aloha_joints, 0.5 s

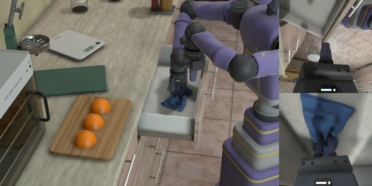R joints 80 66 -109 117 66 -63 4, 289 -220 14, -1 0 -100, 81 -58 -1, 13. L joints 105 14 -84 99 98 -96 -18, 335 -22 229, 0 0 -100, -97 22 0, 0. Torso joints 290. Camera 995 1161 1114, -30 -76 -57, -92 38 -3
[1.826, 0.250, -1.472, 1.725, 1.716, -1.678, -0.307, 0.00, 1.400, 1.145, -1.910, 2.038, 1.152, -1.100, 0.067, 0.19, 0.290]

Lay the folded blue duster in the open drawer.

[1.826, 0.249, -1.472, 1.724, 1.716, -1.678, -0.306, 0.00, 1.397, 1.142, -1.911, 2.036, 1.148, -1.101, 0.071, 0.58, 0.289]
